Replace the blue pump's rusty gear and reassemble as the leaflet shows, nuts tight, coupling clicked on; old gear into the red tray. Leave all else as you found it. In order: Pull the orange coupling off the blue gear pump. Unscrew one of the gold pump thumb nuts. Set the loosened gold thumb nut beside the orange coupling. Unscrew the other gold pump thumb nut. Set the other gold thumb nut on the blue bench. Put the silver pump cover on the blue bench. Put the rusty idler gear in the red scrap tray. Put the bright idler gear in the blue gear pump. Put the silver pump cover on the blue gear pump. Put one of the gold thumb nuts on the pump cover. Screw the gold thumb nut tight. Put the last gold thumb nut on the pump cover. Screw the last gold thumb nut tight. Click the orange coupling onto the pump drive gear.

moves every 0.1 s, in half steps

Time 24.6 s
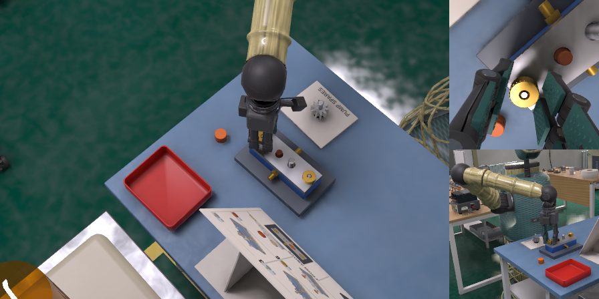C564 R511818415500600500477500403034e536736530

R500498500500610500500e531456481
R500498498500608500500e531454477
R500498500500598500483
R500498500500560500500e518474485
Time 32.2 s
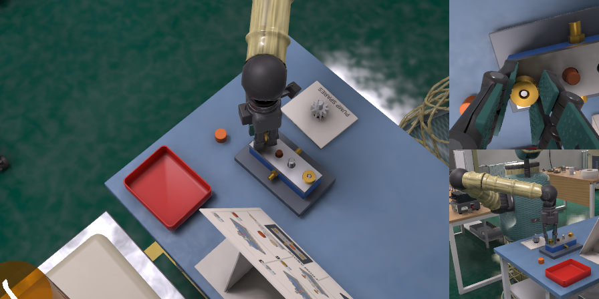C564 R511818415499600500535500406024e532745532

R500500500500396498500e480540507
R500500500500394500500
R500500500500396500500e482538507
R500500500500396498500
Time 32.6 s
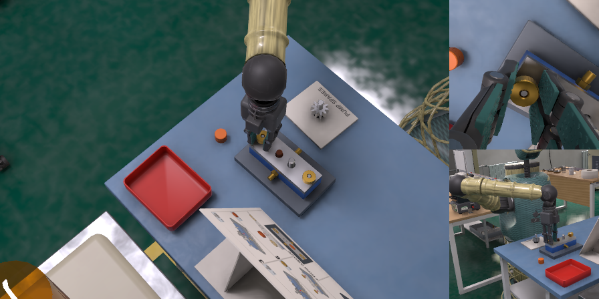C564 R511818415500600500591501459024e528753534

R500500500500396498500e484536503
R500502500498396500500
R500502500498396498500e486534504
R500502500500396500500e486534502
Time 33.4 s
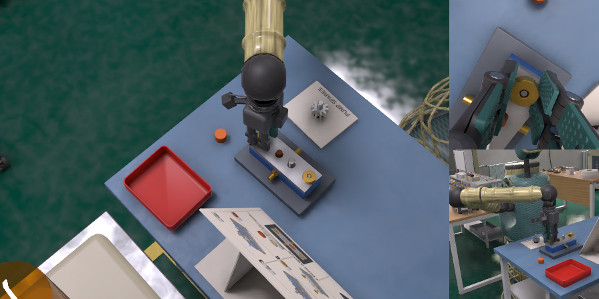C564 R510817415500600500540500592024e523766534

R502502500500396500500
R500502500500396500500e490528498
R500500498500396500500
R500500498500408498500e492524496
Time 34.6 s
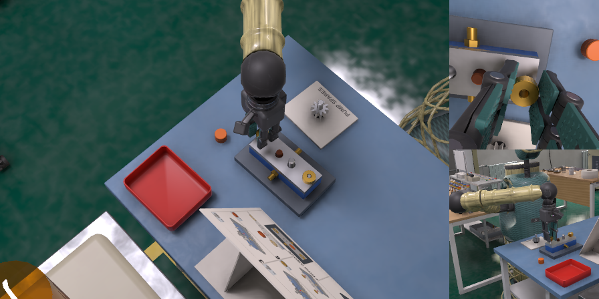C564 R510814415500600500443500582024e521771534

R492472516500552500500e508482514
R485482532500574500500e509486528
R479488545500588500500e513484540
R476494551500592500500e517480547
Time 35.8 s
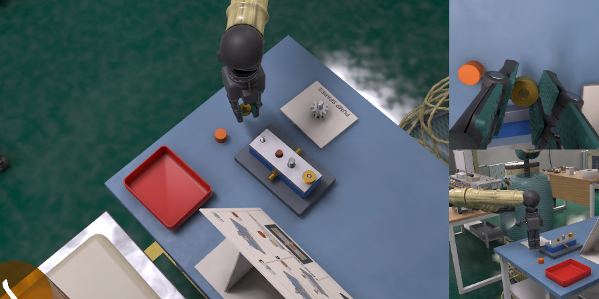C564 R501822434501600500597499524024e527765552

R502560500500582502500e498506500
R502550500500562502500
R500536498500538500500
R502518500500518500500
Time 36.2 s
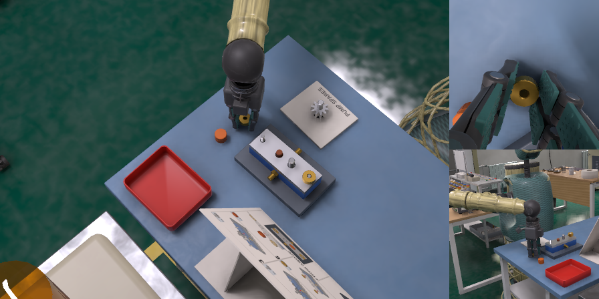C564 R501833434500600500598500479024e526766552

R502504500500506500500
hold
hold
R500500500
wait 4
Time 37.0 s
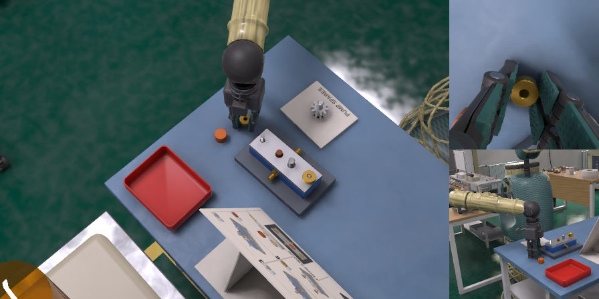C564 R501834434500600500597500475024e526766552

hold
hold
hold
R500500500500500500513
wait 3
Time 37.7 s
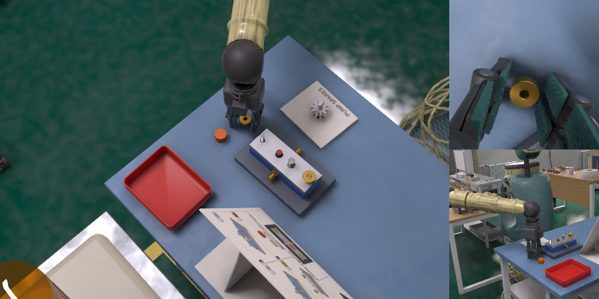C564 R501834434500600500597500475037e526766552

R502496498
R502482498
R500464498500510500518
R502438494500542500500e512466496
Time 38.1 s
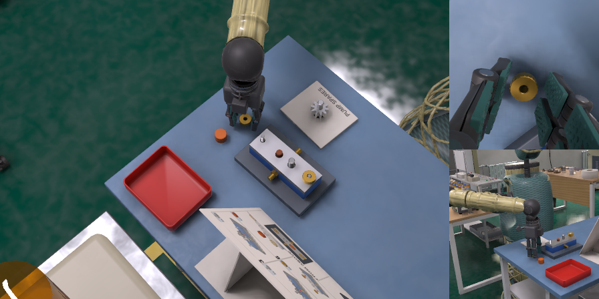C564 R501830434500600500596500472040e527763552

R508420488500574500500e516452489
R517420479500590500500e519442479
R525432467502594500500e519440469
R533450455502596500500e519440457
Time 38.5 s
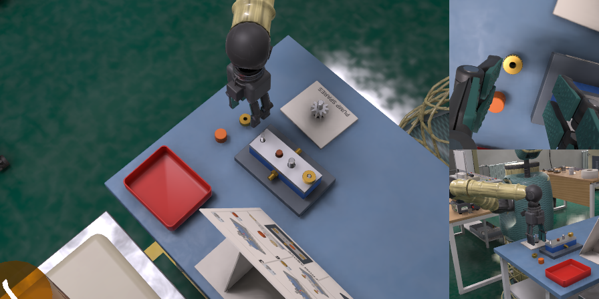C564 R505814430500600500561500421055e531752547

R542466443500596500500e520440447
R550478432500594500500e518442437
R556490426500592500500e518446429
R559498420500590500500e522446423
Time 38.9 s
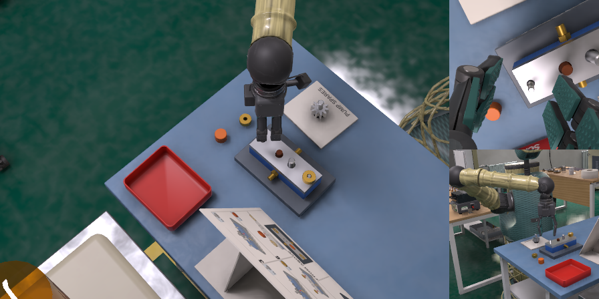C564 R515809416500600500493500400055e535739534

R561498420500590500500e527446419
R563498418500592500500e533444415
R563500418498592500500e539446413
R554498430498580500500e538454425
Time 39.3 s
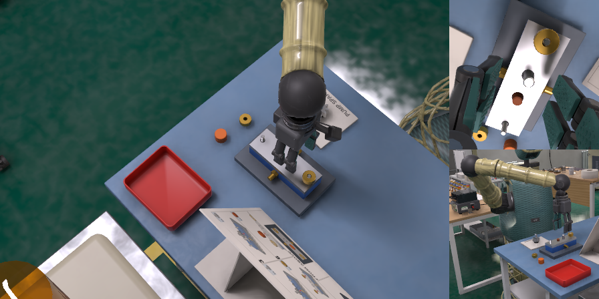C564 R529809398500600501431500428055e543727515

R542498445498562500500e534464441
R523500469498536500500e519480467
hold
hold
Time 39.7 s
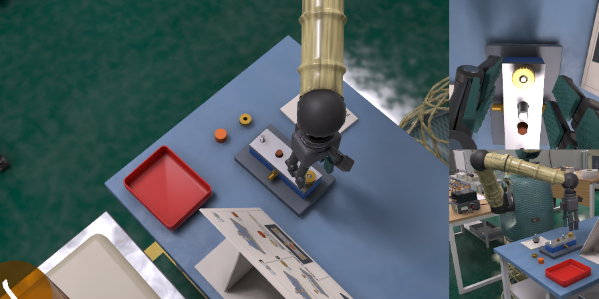C564 R535809390500600500412500452055e547721506

hold
R502518500500500500482
R502536500
R500544502e488516494
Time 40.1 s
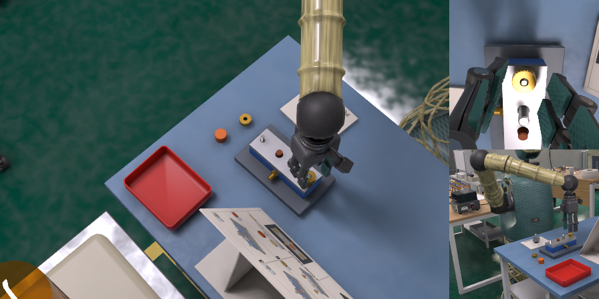C564 R535813391500600500413500452037e547722505

R500538502
R502524500
R502510500
R502504500
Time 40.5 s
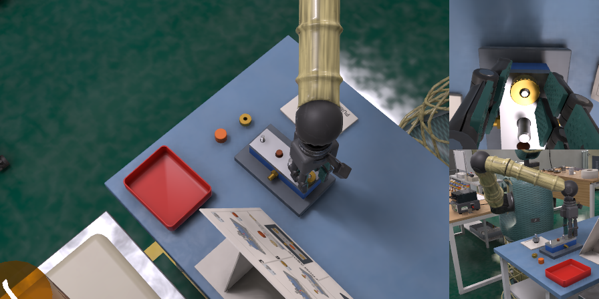C564 R535818391500600500413500451037e545724505

R500502500
hold
R500500500500500500476
hold
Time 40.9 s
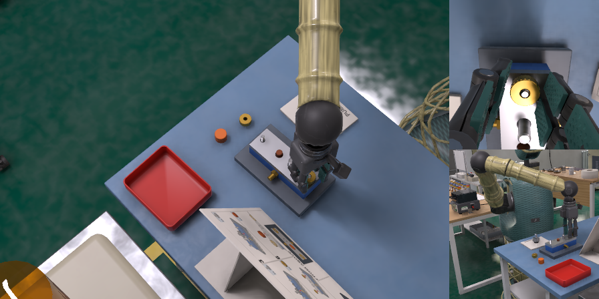C564 R535819391500600500413500451034e545724505

hold
hold
hold
hold
R502500500500454500500e478524507
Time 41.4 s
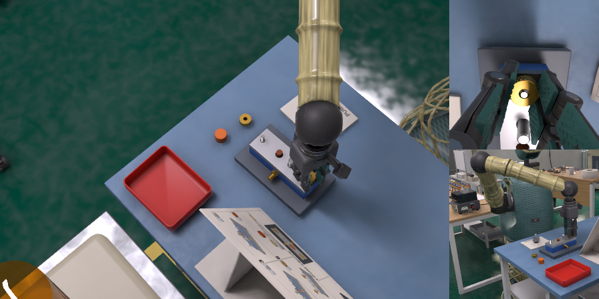C564 R535819391500600500413500451023e545724505

R502500500500408500500e462546515
R500500500500390500500e457554517
R502500500500390500500e460554515
R502500500500390498500e464552513
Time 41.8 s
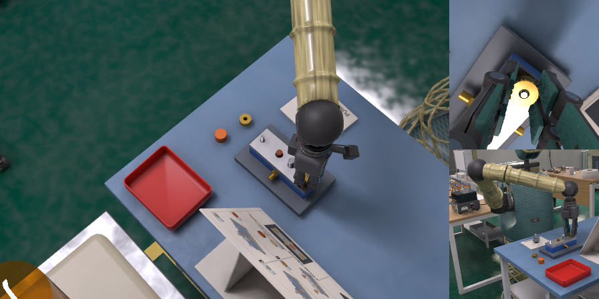C564 R535819391499600500469500405023e537735508

R502500500500390498500e468550509
R502500500500390498500e470550509
R502500500500390500500e472550507
R502500500500392500500e474548505
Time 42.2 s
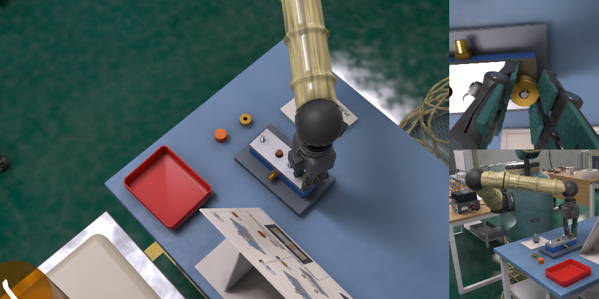C564 R535819391500600500550500413023e530745510

R502500500500394500500
R502500500500396500500e480540503
R502500500500396500500e478546503
R502500500500396500500
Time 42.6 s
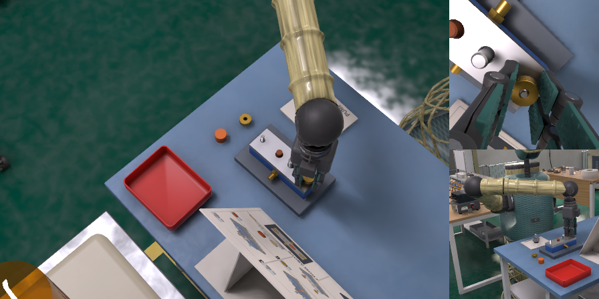C564 R535818391500600500597500475023e526754511

R502500500500396500500e484538500
R502500500500396500500
R502500500500394500500e484538500
R502500500500394500500
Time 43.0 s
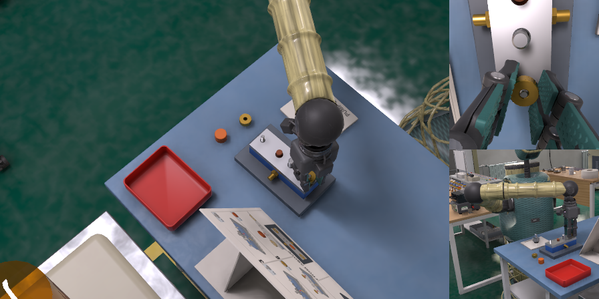C564 R535818391500600500586500552023e523762511

R502500500500396500500e488534498
R502500500500396500500e488538498
R502500500500396498500e488536498
R502500500500396498500e490532498
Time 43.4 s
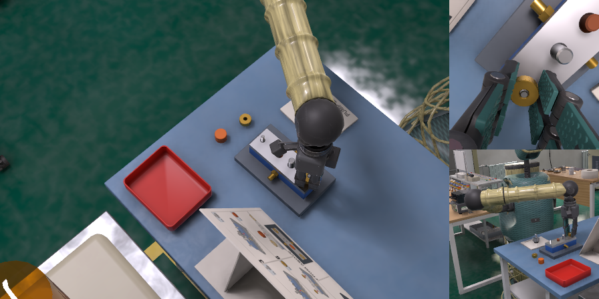C564 R535818391500600500523500597023e520769510

R502500500500396498500e492528496
R502500500500396498500e492530496
R502500500500396498500e492530496
R502500500500408500500
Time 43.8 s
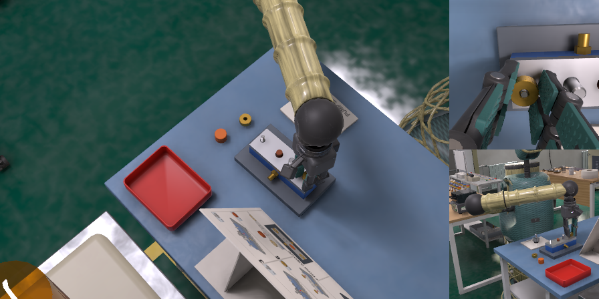C564 R535818391500600500447500585023e518775509

R502500500500448500500e496516498
hold
R502500500500498498500
hold
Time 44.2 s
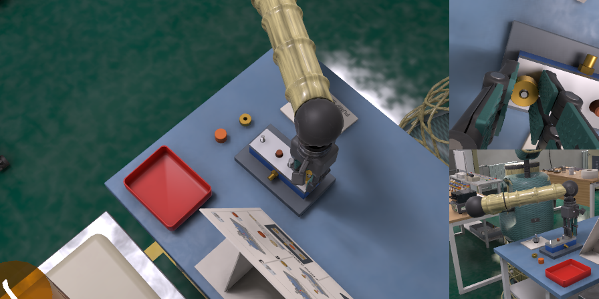C564 R534818391500600500429500570023e518777509

hold
R502500500500500500511
R502500500500506500500
R500500500500542498500
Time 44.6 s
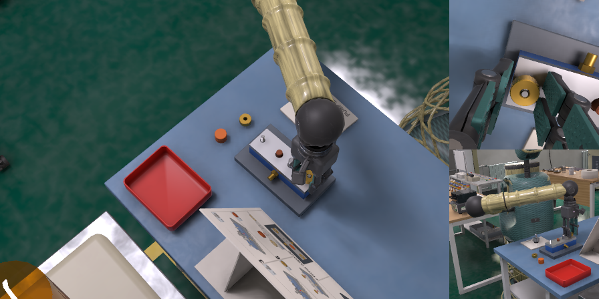C564 R535818391500600500433500574034e518777509

R500500500500582498500e504482504
R500500498500602500500e506476502
R500500500500604500500e508472502
R500498500500604500500e508472504
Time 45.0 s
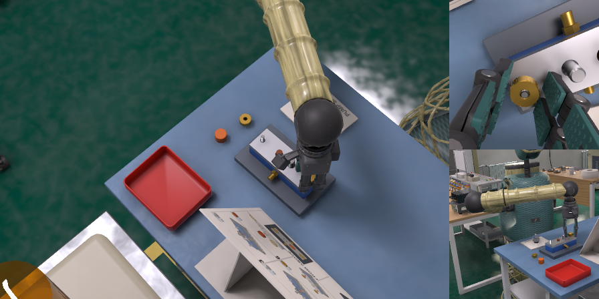C564 R535819391500600500502500600034e519772510

R500498500500604500500e508472502
R500498500500604500500e510470502
R502500500500604500500e512466502
R500498500500604500500e512468500
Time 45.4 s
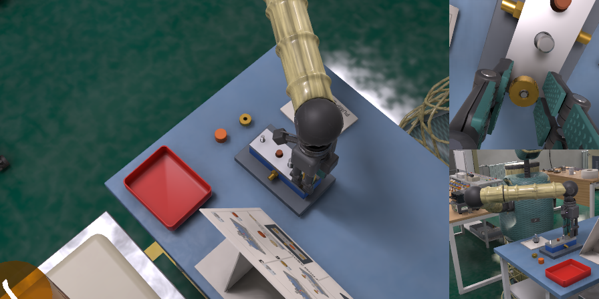C564 R535819391500600500572500569034e521765511

R500498500500604500500e512468500
R500500500500604500500e512466500
R502500500500604500500e514464498
R502498500500604500500e516464498
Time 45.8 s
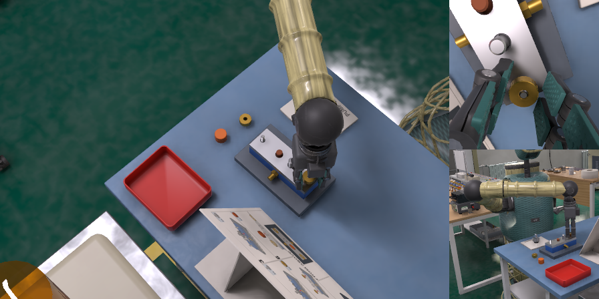C564 R535819391500600500600500507034e524758511

R500498500500604500500
R500498500500604500500e518462497
R500498500500604500500
R500500498500606498500e520462495
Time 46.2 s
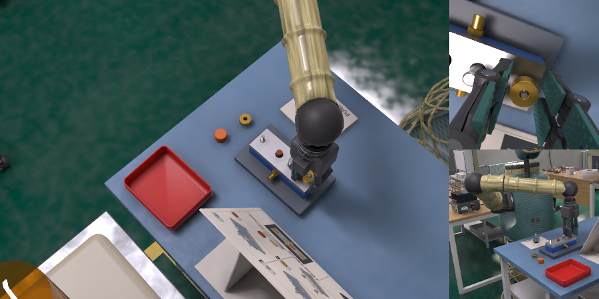C564 R534819391500600500568500426034e528749510

R500498500500606500500e520462495
R500498500500608500500
R502498500500610500500e528454493
R502498500500610500500
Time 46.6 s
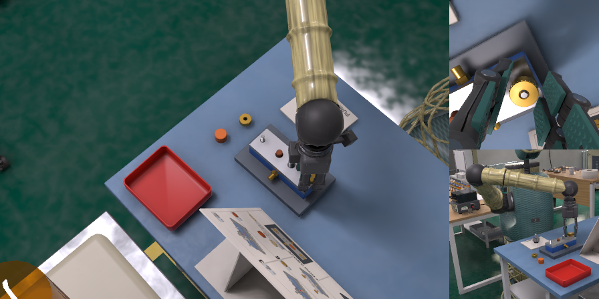C564 R535818390500600500492500400034e534739509

R500500500500608500500e530454489
R500498500500608500500e532454487
R500498500500608500500e536452485
R500498500500596500483
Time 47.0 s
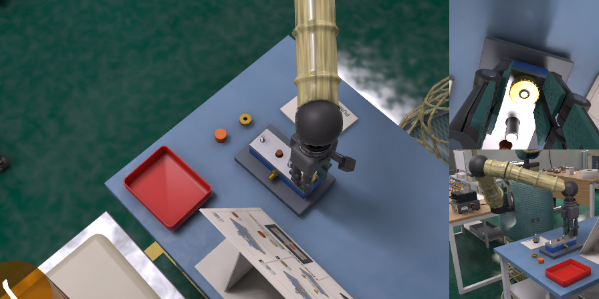C564 R535818391500600500422500438034e541729506

R500498500500556500500e522474491
R500500500500506500500
R500500500500448500500e476528511
R500500500500406500500
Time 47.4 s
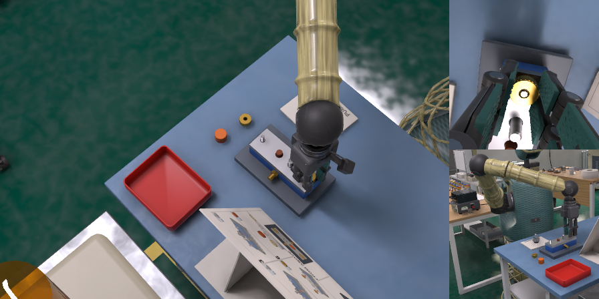C564 R535818391500600500429500429024e542728506

R500500500500392500492e459552517
R500500500500390500500
R500500500500388498500e464554513
R500500500500388498500e464556511
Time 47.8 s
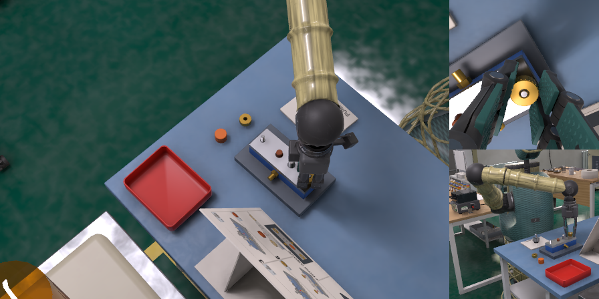C564 R535818391500600500505500400024e535738509

R500502500500390498500e468552509
R502502500500392500500e472548507
R502502500500394500500
R500502500500394500500e478544505
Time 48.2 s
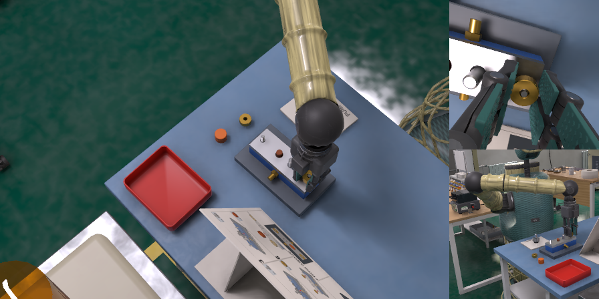C564 R535818391499600500576501435024e529748510

R500502500500394498500
R500502500500396498500e480544503
R502502500500396500500e480544503
R502502500498396500500
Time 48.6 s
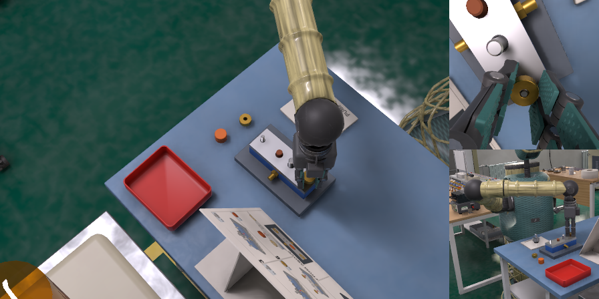C564 R535818391500600500600500509024e524757511

R502502500498396498500e484538502
R502502500500396500500e484542500
R502502500500396500500
R502502500500396498500e488536498
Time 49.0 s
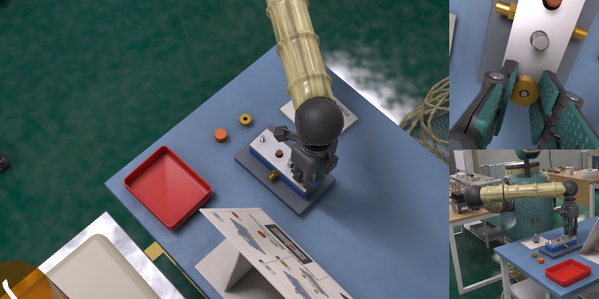C564 R535818391500600500564500577024e522764511

R502502500500396498500e488536498
R502502500500396500500e488536496
R502502500500396500500
R502502500500394498500e492530496
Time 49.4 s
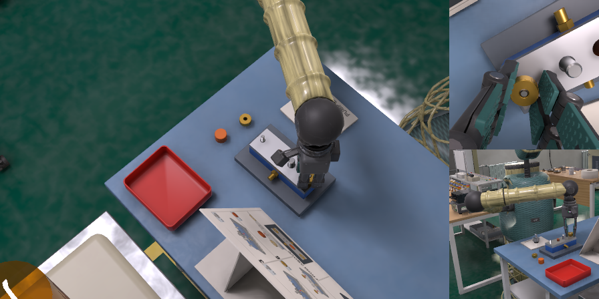C564 R535818391500600500490500600024e519771510

R502502500500394498500e492532496
R502502500500396500500e492532496
R502502500500416500500
R502502500500456498500
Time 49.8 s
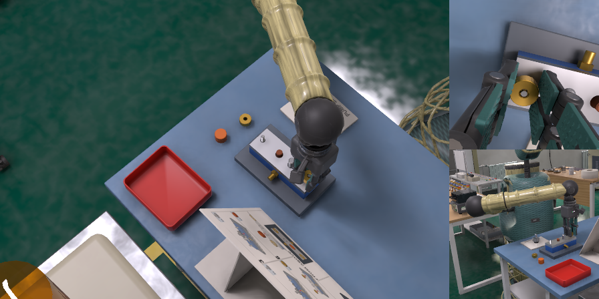C564 R535818391500600500430500571024e518777509

hold
hold
R502502500500500500510
R502502500500506500500
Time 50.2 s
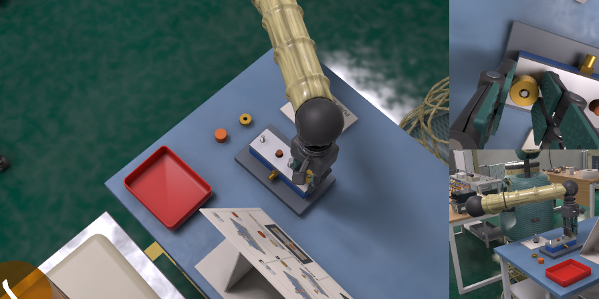C564 R535818391499600500429500570034e518777509

R500502500500542498500e500498500
R500500500500582498500e502490502
R500500498500602500500
R502498498500604500500e508470504
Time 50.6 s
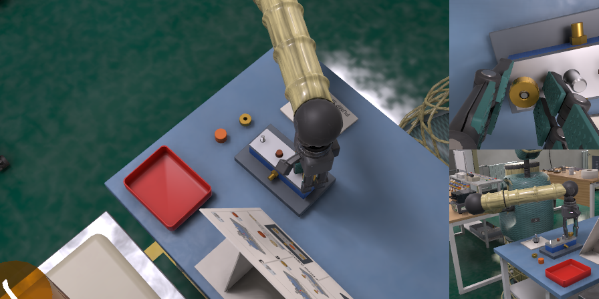C564 R535818391500600500482500598034e519774510

R502496500500604500500e508474504
R500500500500606500500e508474504
R500498500502604500500e510468502
R502498500500604500500e510468502
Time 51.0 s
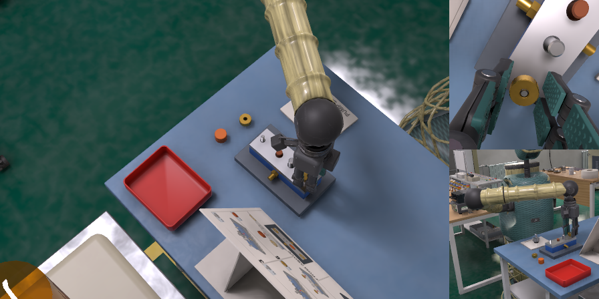C564 R535818390500600500558500582034e521767510

R500500500500604500500e510470504
R500500500500604500500e512468502
R500498500502604500500e514464500
R500498500500604500500e514464500
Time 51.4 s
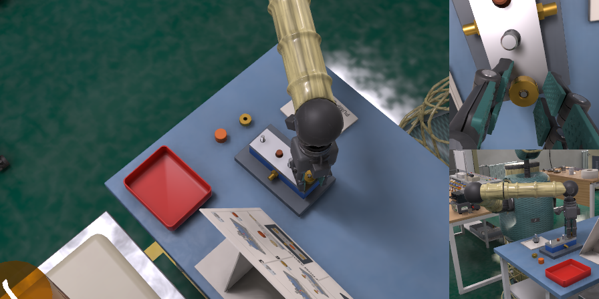C564 R535818391500600500599500516034e523760511

R500498500500604500500e514466500
R500500500500604500500
R500500500500604500500e518462499
R502498500500604500500e518464497
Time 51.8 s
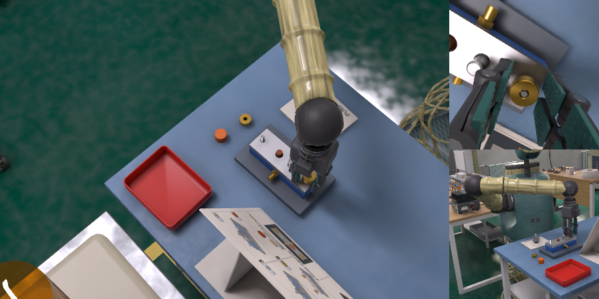C564 R535818391500600500581500441034e527752511

R500498500500604500500e520462497
R500498500500606500500e522458495
R502498500500608500500e524456495
R500500500500608500500
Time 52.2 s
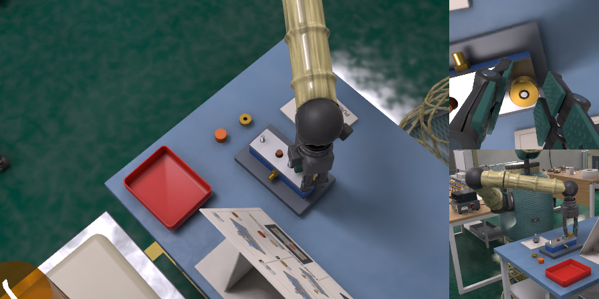C564 R535818391500600500513500401034e532743510

R500500500500610500500e530452491
R500498500500610500500e530456489
R500498500500610500500e532454489
R500498500500610500500
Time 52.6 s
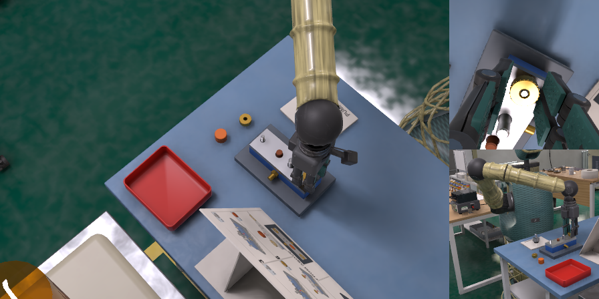C564 R535818391500600500435500424034e539732507

R502498500500596500483e534454485
R500498500500554500500
R500500500500504500500
R500500500500448500500e480526509
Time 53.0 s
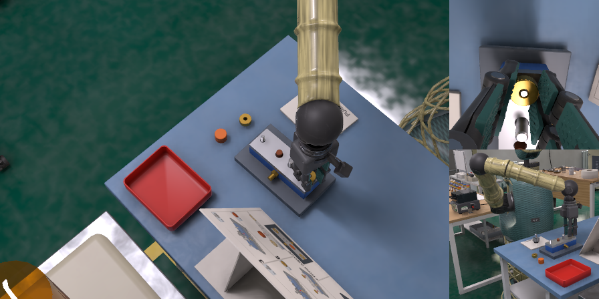C564 R535818391500600500418500443023e543726505

R500500500500406500500e464548515
R500500500500392500493e462554515
R500500500500388500504
R500500500500388498500e464552511
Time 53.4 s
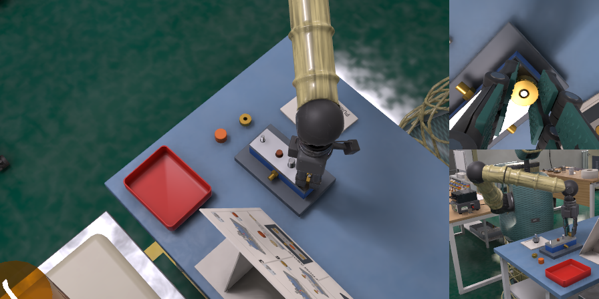C564 R535818391499600500484500401023e536736508

R500500500500388498500e464554511
R500502500500390500500e470550509
R500502500500392500500e474548507
R500502500500392498500e476546505
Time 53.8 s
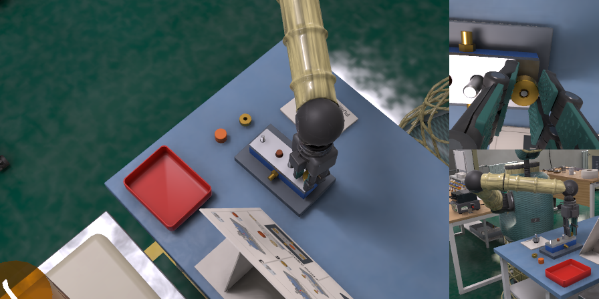C564 R535818391500600500562500421023e530747510

R500502500500394498500e478544503
R500502500500396500500e478544503
R500502500498394500500
R500502500500394498500e482540501
